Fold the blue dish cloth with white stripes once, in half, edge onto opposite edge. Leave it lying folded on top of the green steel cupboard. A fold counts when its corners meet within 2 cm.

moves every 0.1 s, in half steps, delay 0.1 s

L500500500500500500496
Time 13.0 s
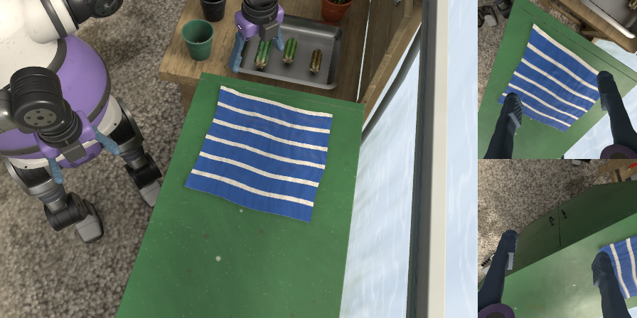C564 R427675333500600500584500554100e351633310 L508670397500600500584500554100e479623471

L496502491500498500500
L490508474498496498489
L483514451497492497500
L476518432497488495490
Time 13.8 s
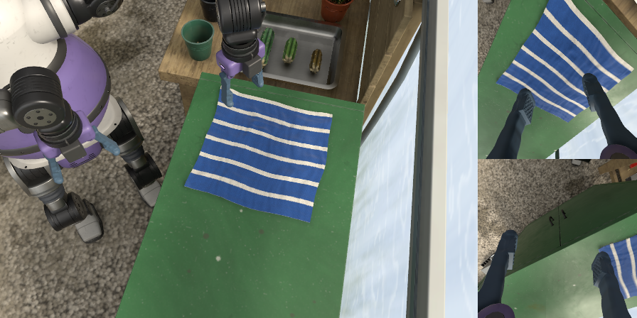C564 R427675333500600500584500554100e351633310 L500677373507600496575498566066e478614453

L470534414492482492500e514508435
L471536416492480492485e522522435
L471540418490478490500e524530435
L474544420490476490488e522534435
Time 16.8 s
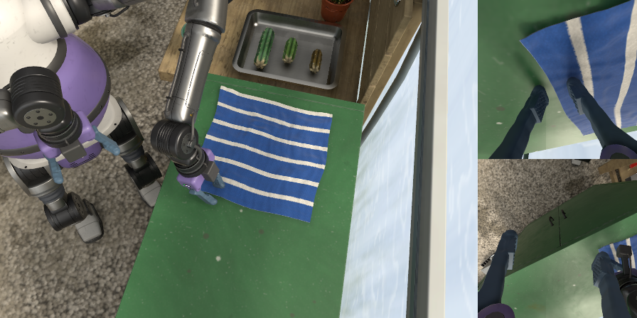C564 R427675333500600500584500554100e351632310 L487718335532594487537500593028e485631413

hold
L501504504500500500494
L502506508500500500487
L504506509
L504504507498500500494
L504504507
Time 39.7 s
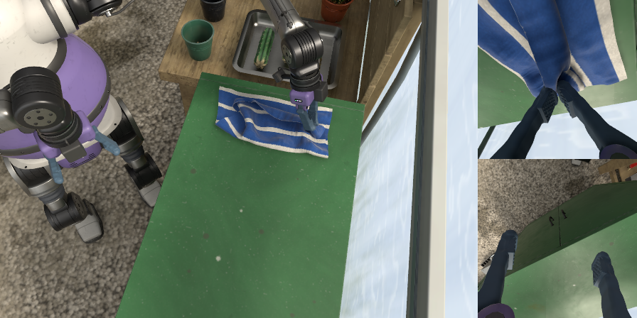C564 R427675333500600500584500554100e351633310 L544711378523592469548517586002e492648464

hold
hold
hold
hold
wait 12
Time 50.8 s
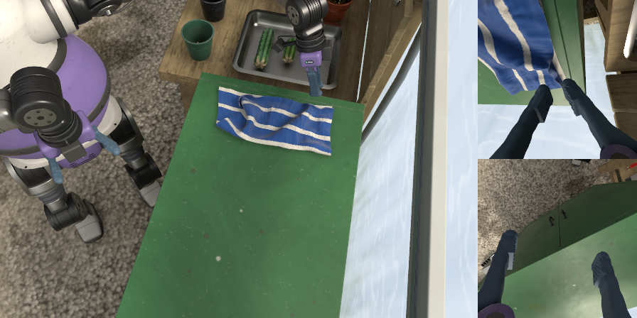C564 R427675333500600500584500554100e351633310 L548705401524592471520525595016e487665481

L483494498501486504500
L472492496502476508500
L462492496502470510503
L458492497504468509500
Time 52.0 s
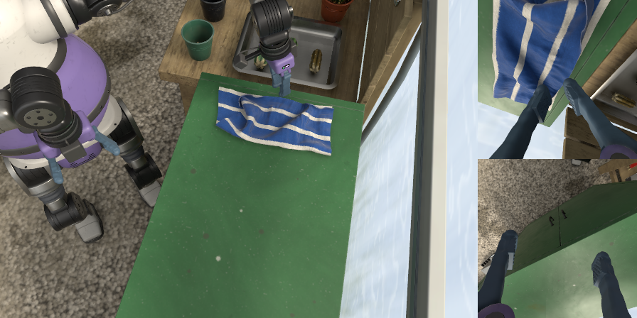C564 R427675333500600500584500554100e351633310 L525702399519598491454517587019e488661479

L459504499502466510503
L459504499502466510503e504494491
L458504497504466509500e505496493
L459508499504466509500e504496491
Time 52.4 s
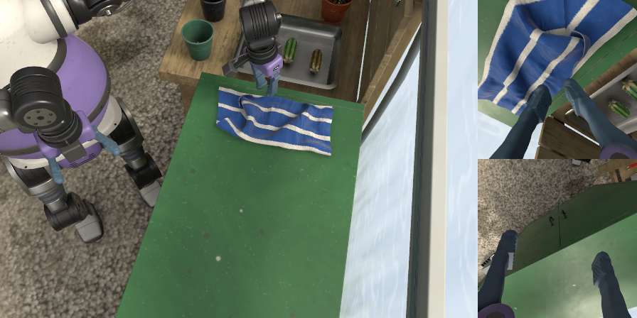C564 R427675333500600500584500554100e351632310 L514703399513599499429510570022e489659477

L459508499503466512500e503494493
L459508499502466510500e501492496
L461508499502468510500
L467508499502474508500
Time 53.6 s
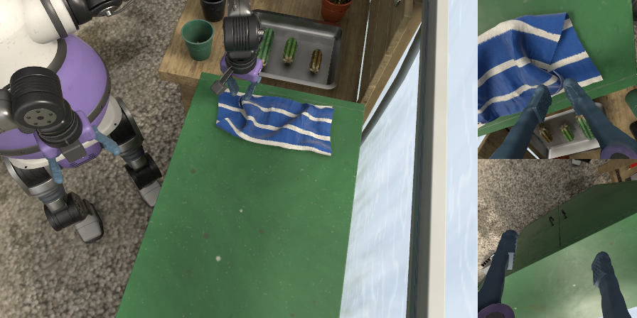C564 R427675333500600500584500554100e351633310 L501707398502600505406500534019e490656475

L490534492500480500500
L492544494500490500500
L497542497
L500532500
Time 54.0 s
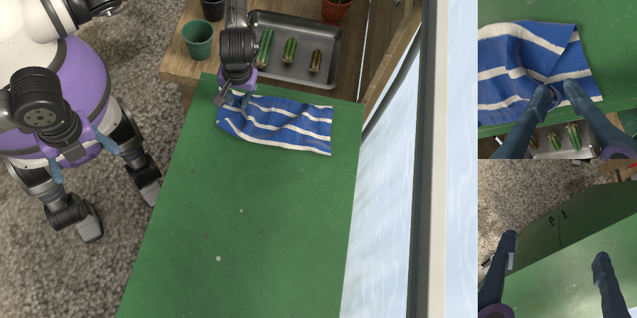C564 R427675333500600500584500554100e351633310 L499715396501600505403500522019e490656473

L500516500
hold
L500500500
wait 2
L500496500500506500500
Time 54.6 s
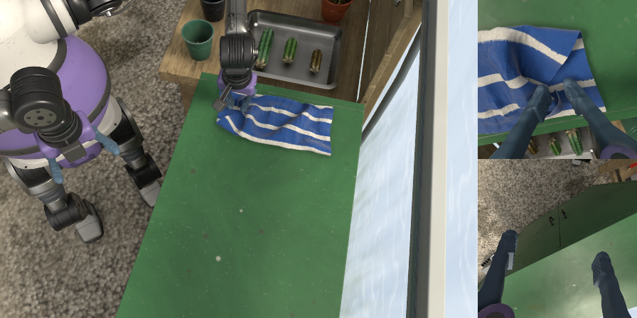C564 R427675333500600500584500554100e351633310 L499718396501600505403500522019e490656473

L500494500498514500500
L501492504498522500500
L502492508500528500500
L504492509500532502500
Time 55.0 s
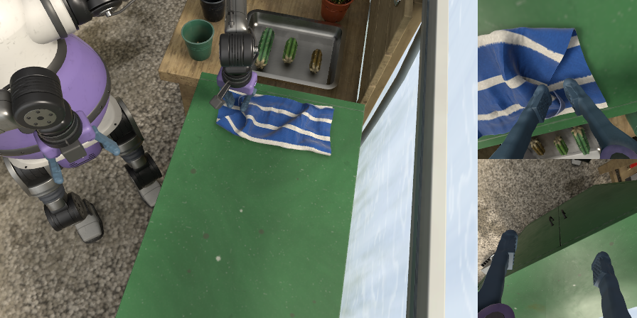C564 R427675333500600500584500554100e351633310 L499716397502600504406500535019e490657475

L505494511500534502500
L505498513498532500500
L503500514498532500500
L503502512500532500500
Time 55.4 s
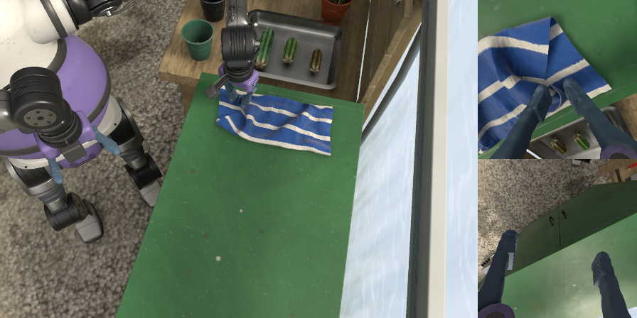C564 R427675333500600500584500554100e351633310 L500715400502600503418500557019e489661478

L504506509500528500500
L504512509500520500500
L502514508500512500500
hold
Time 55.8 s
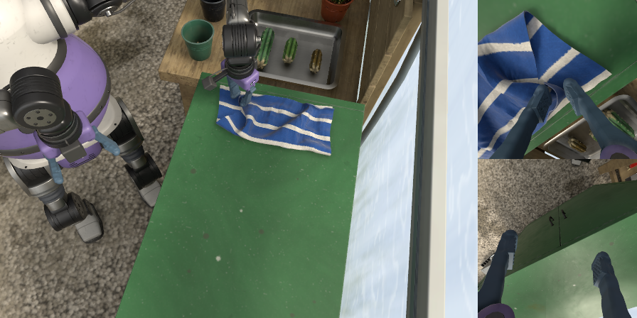C564 R427675333500600500584500554100e351633310 L500717402502600502430500571019e488664480

hold
L500500500
hold
L500500500500500500494
L502500498
L503500497500500500491
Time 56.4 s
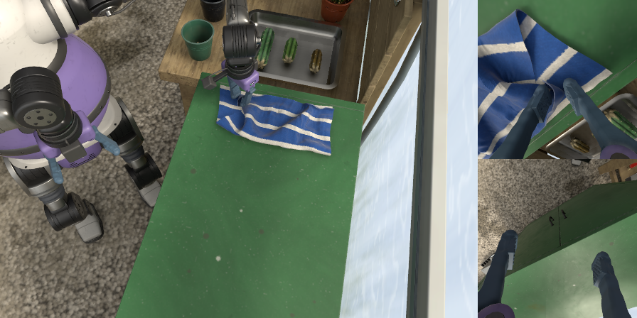C564 R427675333500600500584500554100e351633310 L500718402502600502431500572019e488665480

L503502497500500500492
L503502497500500500495
L503500495
L503500495
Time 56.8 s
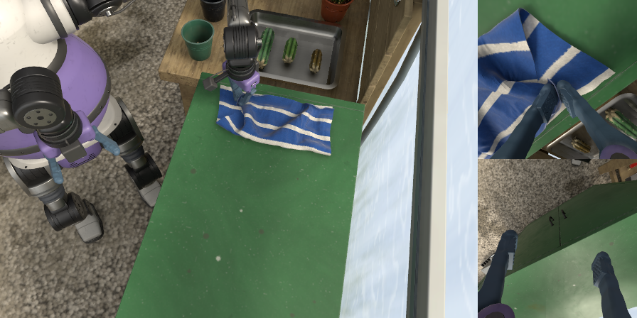C564 R427675333500600500584500554100e351633310 L501718401502600502431500572002e488663479

hold
hold
hold
L496490501499506504500
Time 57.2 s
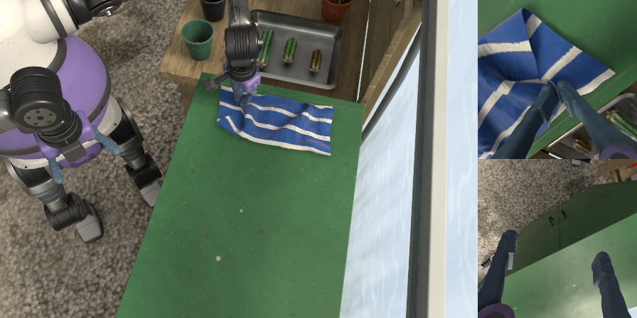C564 R427675333500600500584500554100e351633310 L502718401502600502431500572002e488663479

L492480502497514507500
L488472501494522510500
L483464498495528513500
L484458491495530515500
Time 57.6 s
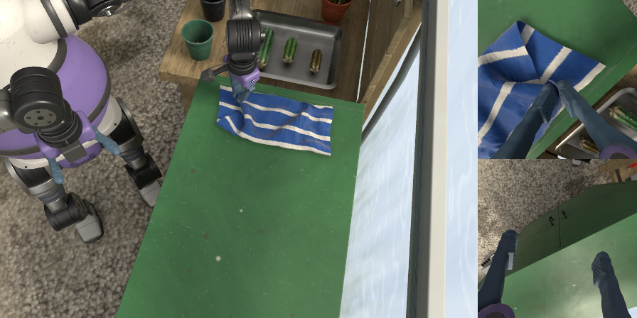C564 R427675333500600500584500554100e351633310 L499713401496600499440499580002e488664480

L484456485493530516500
L485458481493530516500
L489460478493532516500
L490462474493532516500e510466471
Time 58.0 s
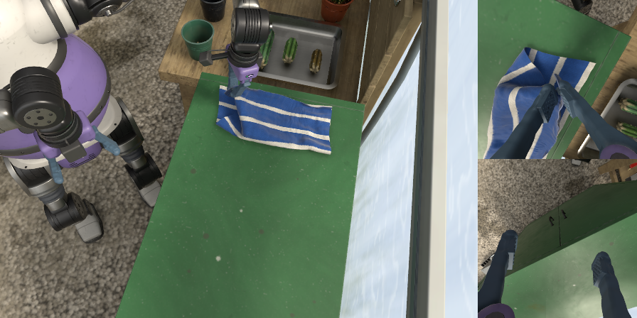C564 R427675333500600500584500554100e351633310 L496702397482598497464497593002e489657476

L493466469493532516500
L494470466495530515500
L496474466493530514500
L499482467494526512500
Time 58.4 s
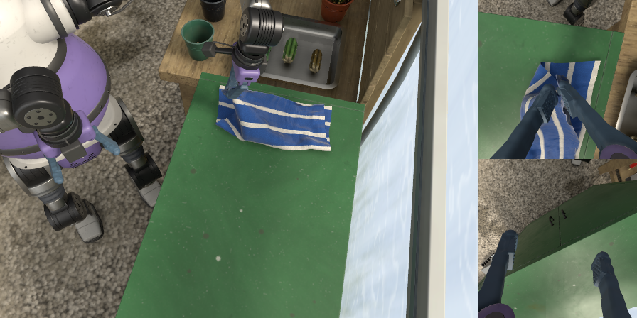C564 R427675333500600500584500554100e351632310 L494695390471596498488498599002e491649468

L502488475496520509500
L501494485497510507500
hold
hold
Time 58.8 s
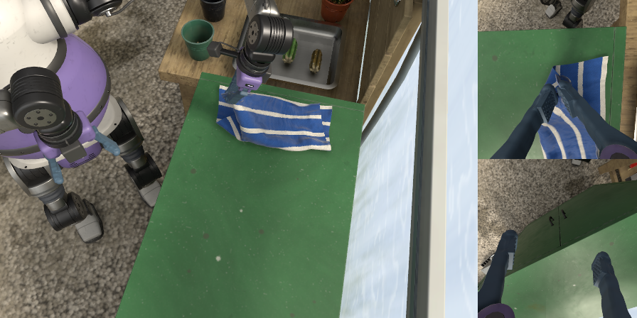C564 R427675333500600500584500554100e351633310 L495694386465594499497500600002e492645463

hold
hold
hold
L493504514496506499500
L484508530493512495500
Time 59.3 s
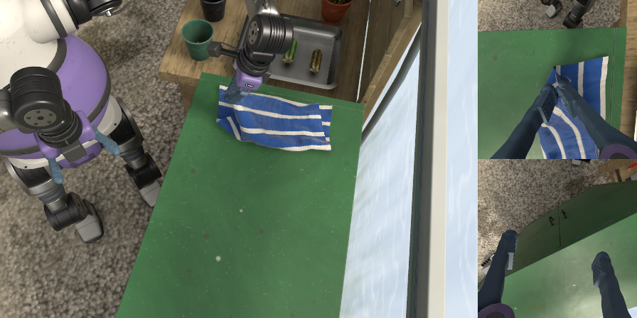C564 R427675333500600500584500554100e351633310 L494694387466594499499501600002e492647465

L480514546491516496500
L478520554491520496500
L480528558490522494500
L484534557490522494500
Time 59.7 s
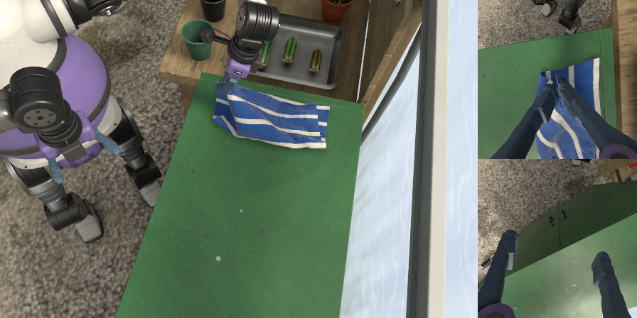C564 R427675333500600500584500554100e351633310 L489698398470595496513508599002e489659478

L490542554489522496500
L495548548489522496500
L501552539490522494500
L502554528490522494500e473548527
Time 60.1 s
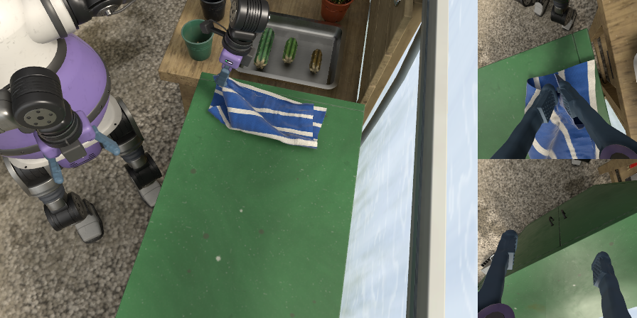C564 R427675333500600500584500554100e351633310 L488709409472596492530516594002e482677487

L506548515493518495500e480526521
L505536505495514497500
L504518499
L502506500498502498500
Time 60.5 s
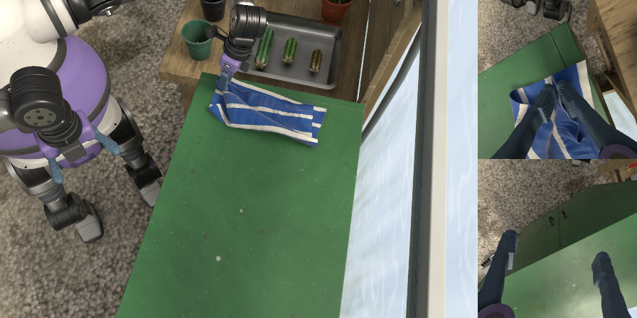C564 R427675333500600500584500554100e351632310 L489717411474596491540520589002e480681490

hold
hold
L492498500504504501500
L482498502507508503500
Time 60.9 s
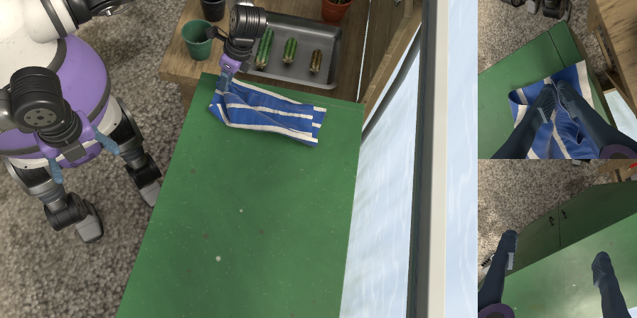C564 R427675333500600500584500554100e351633310 L489717411474596490541520589002e479682491

L478498503507510503500
L476500503507510503500
L476500503505510503500
L480502502504508501500
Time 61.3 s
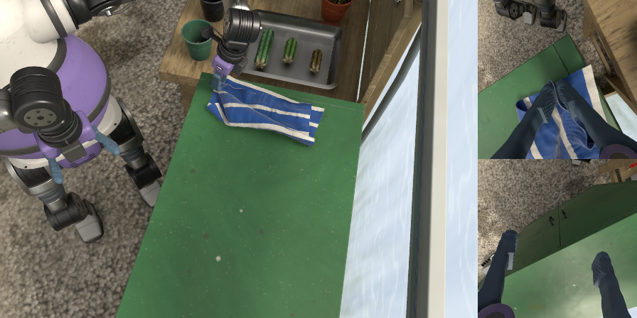C564 R427675333500600500584500554100e351633310 L483717412472596498548516586002e481679489

L488502501
hold
hold
hold
hold
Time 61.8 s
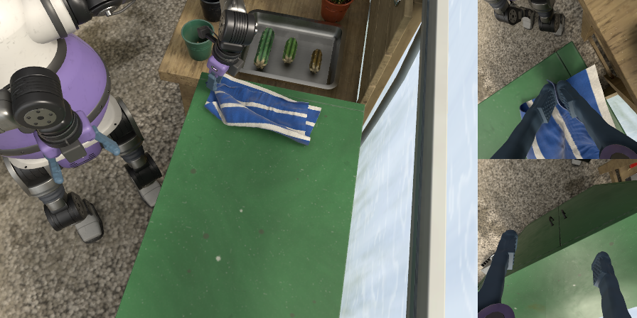C564 R427675333500600500584500554100e351633310 L482717412472596500549515586002e481679489

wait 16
L500500500500500500512
L500498500
hold
hold
L500500500500500500504
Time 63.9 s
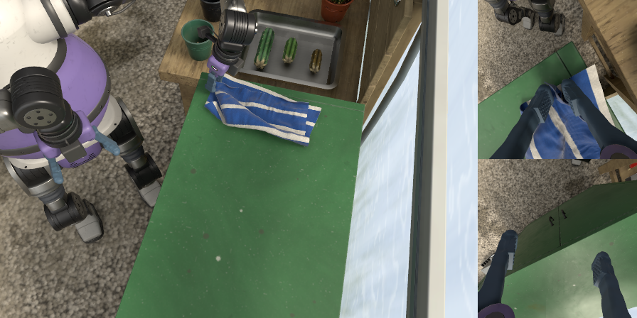C564 R427675333500600500584500554100e351633310 L482717412472596500549515586014e481679489

L500494500
L500488500
L504478499
L509464496501498496500
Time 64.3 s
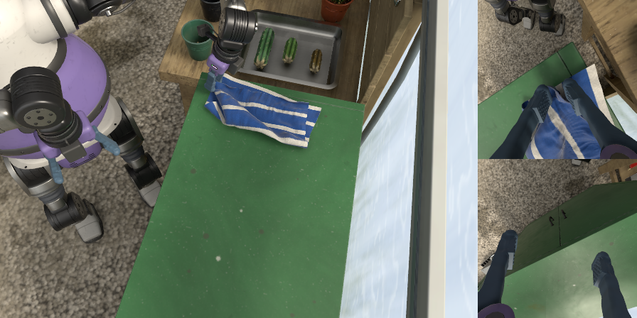C564 R427675333500600500584500554100e351633310 L482714412472596500549515586018e482678488

L526452490500496492500
L552448484502494489500
L573458477502494489500
L586474472501494487500
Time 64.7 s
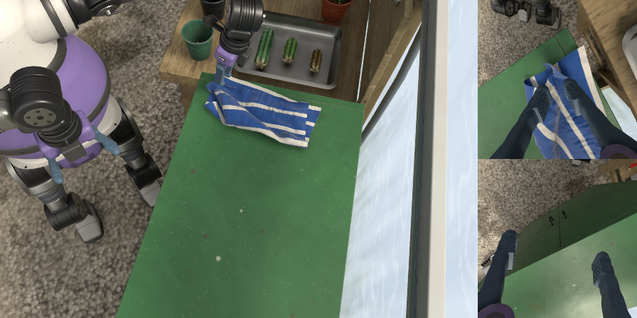C564 R427675333500600500584500554100e351633310 L490704409478597499547511587018e484673485

L592494471501494485500
L594514470501492485497
L582538473500492484500
L563560479502492481500
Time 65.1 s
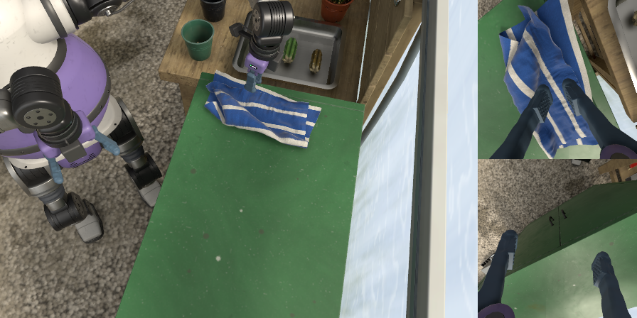C564 R427675333500600500584500554100e351632310 L512706402489599499543505590015e489658476

L541562489502492481500
L520554496500492484500
L504540499
L500524500499498496500
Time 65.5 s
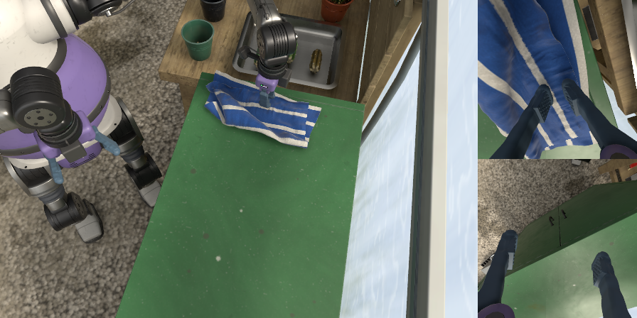C564 R427675333500600500584500554100e351633310 L518717400499600500538500592015e490658475

L500514500
hold
hold
hold
L498502490500496500500e503502495
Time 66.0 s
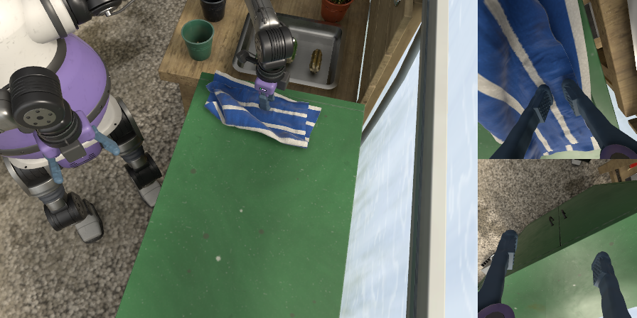C564 R427675333500600500584500554100e351633310 L518719400500600500538500593015e490658475

L497502478500492500500e508490480
L496504464500488500500
L495504452500484500500
L493502444500480500500
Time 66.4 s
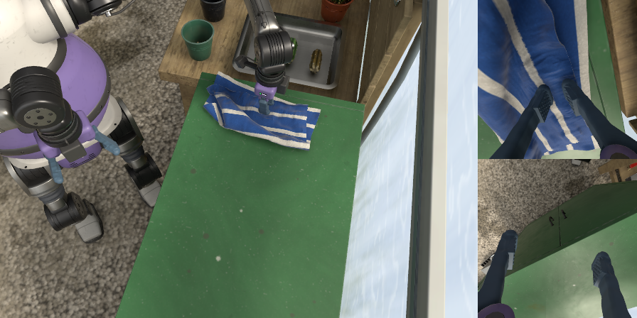C564 R427675333500600500584500554100e351633310 L517719394500600500531500595015e492654468

L492504436498476500500
L491504432498474500500
L488504431500474502500
L488504431500474500500e502462426
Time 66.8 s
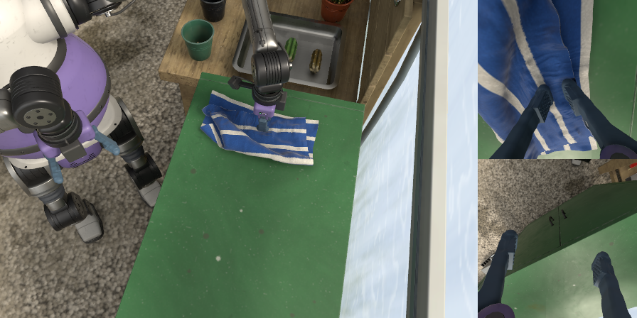C564 R427675333500600500584500554100e351633310 L515719380500600500514500599015e494646453

L488504431498474500500e498466429
L487504433498474500500e494470430
L487504433500476500500e489470425
L486504431500476500500e488478429
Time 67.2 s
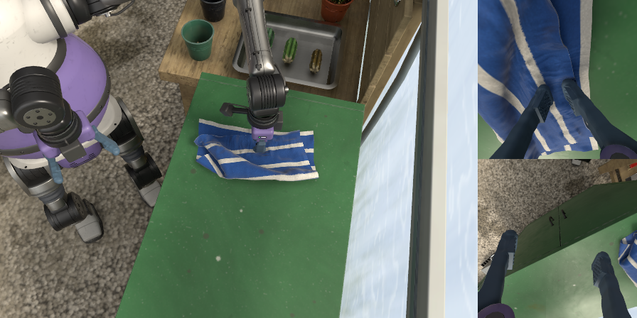C564 R427675333500600500584500554100e351633310 L512719367500600500496500600015e493640441

L484504432498474500500e489488433
L483504434498474500500e489494435
L483504436500476500500e488500437
L482504440500478500500e490510447
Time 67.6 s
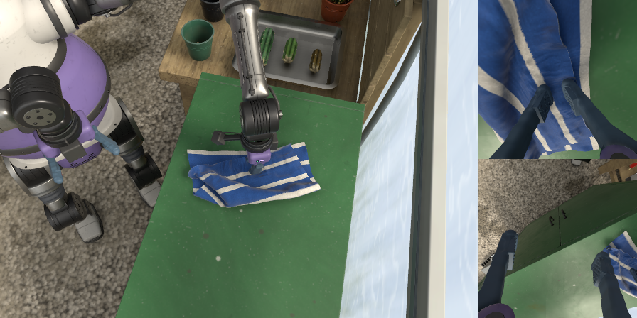C564 R427675333500600500584500554100e351632310 L509719353500600500478500597015e491636426

L485504450498480500500
L489504461498486500500
L492504473500490500500
L494504485
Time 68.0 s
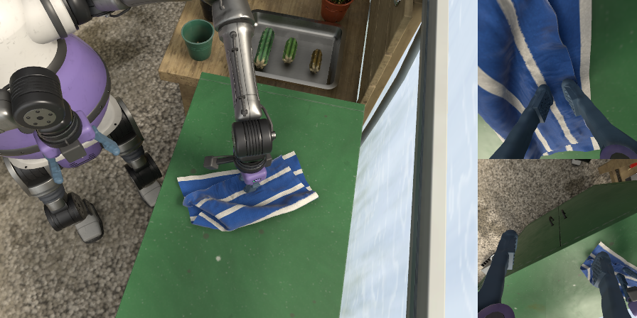C564 R427675333500600500584500554100e351633310 L505719341500600500463500593015e488638414

hold
hold
hold
R512504497502506500497 L502488502502500498500
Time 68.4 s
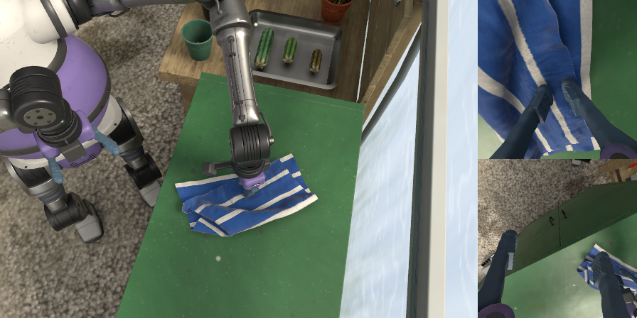C564 R427675333500600500584500554100e351633310 L505719340500600500462500592015e488638414

R523508495504514499492 L505472505503500493504
R534512494506524499500 L511456512502500491500
R542514495508530498488 L517450523504500491507
R546514494509532496500 L528456533506500488500
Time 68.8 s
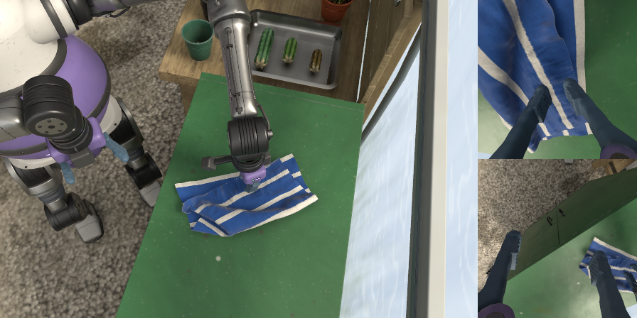C564 R433677332501600504591498542088e354634312 L507712342505600502462500592022e487635415

R546516494509534496494 L536468539505500487500
R546518494509534496500 L542482542506500488500
R544518494509534496494 L547496543506500488504
R541518493509534496500 L543504535504500491500
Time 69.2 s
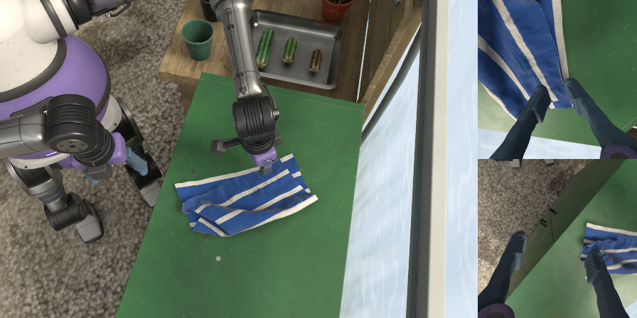C564 R443681330505599510598493517076e360638316 L515706350514599506462500592026e487630421

R539518493509534496494 L534508525503500493500
R537518494509534496500 L519504512503500495500
R536520496509534496494 L507502503
R534520494509534496500
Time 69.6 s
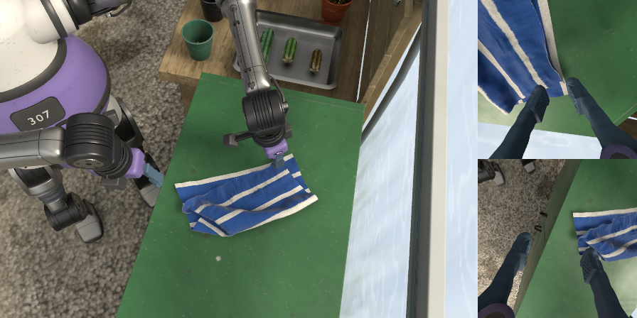C564 R452685329512598516599490486062e366643320 L521707355519598508462500592026e488630424

R534520496509534496494
R532520497509534496500
R530520497509534496495
R528520496510534498500
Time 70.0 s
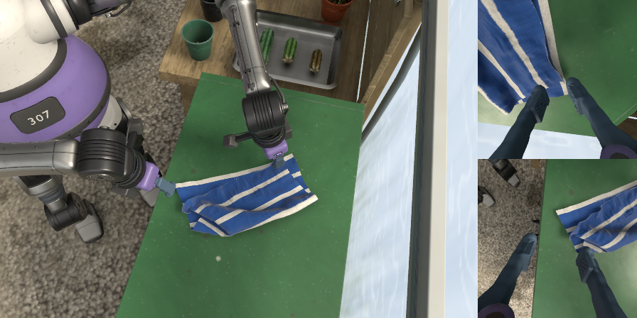C564 R459690328519596519591490460051e369647322 L521707355519598508462500592026e488631424

R526522496510534498494
R526524496509534496500
R524524497509534496494
R522524497509534496500
